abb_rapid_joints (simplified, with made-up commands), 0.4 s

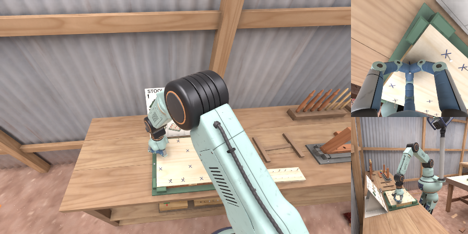R joints -28 49 96 -4 31 116, 459 251 829, 0 0 -100, 9 -100 0, 0, tips 0 -6 131, 5 4 131, -6 4 131. Torso joints 313. Base. Head -5 48. Camera 45 202 1564, 67 -6 -74, -9 -100 0
MoveAbsJ [-27.8,48.9,95.7,-4.1,31.2,116.1], v10, fine, tool0;
g_MoveTo 0.0;
Set_thumb [0.0,-5.9,130.9];
Set_index [5.4,4.2,130.9];
Set_middle [-6.0,3.6,131.3];
Set_torso [313.2];
Set_base [0.0,0.0,0.0];
Set_head [-4.9,48.1];

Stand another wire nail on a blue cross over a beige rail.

MoveAbsJ [-27.7,50.7,94.9,-4.3,30.7,116.3], v20, fine, tool0;
g_MoveTo 18.0;
Set_thumb [0.0,12.0,116.2];
Set_index [-17.6,-10.4,107.0];
Set_middle [17.7,-9.7,106.5];
Set_torso [312.4];
Set_base [0.0,-0.1,0.0];
